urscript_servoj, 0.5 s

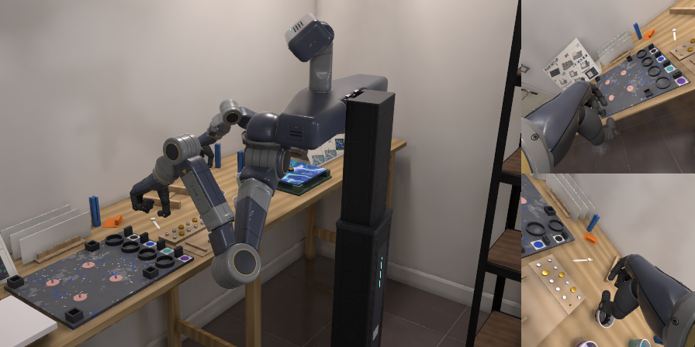R joints 36 59 -65 104 39 -89 35, 521 -114 202, 0 0 -100, 97 23 0, 12, tips 17 28 107, 18 66 108, 6 44 74, -10 41 66, -22 39 59. L joints 98 56 -47 127 74 -106 7, 322 381 274, 0 0 -100, -100 0 0, 15, tips 17 -26 107, 17 -68 108, 6 -44 74, -10 -40 66, -21 -39 60. Torso joints 620. Base. Camera -589 1463 934, 45 -82 -36, -88 -48 0
servoj([0.6354, 1.0337, -1.1364, 1.8188, 0.6893, -1.5486, 0.6054]) # right
rq_move(223) # right
set_thumb([0.017, 0.028, 0.107]) # right
set_index([0.018, 0.066, 0.108]) # right
set_middle([0.006, 0.044, 0.074]) # right
set_ring([-0.010, 0.041, 0.066]) # right
set_little([-0.022, 0.039, 0.059]) # right
servoj([1.7118, 0.9827, -0.8125, 2.2157, 1.2936, -1.8419, 0.1204]) # left
rq_move(215) # left
set_thumb([0.017, -0.026, 0.107]) # left
set_index([0.017, -0.068, 0.108]) # left
set_middle([0.006, -0.044, 0.074]) # left
set_ring([-0.010, -0.040, 0.066]) # left
set_little([-0.021, -0.039, 0.060]) # left
set_torso([0.620])
set_base([0.000, 0.000, 0.0000])

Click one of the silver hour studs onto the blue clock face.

servoj([0.6960, 0.8931, -1.2496, 1.7990, 0.5587, -1.4204, 0.5852]) # right
set_thumb([0.017, 0.028, 0.108]) # right
set_index([0.017, 0.066, 0.108]) # right
set_ring([-0.010, 0.040, 0.065]) # right
set_little([-0.022, 0.039, 0.060]) # right
servoj([1.7113, 0.9836, -0.8119, 2.2155, 1.2943, -1.8421, 0.1211]) # left
set_middle([0.006, -0.044, 0.073]) # left
set_base([0.000, 0.000, 0.0001])
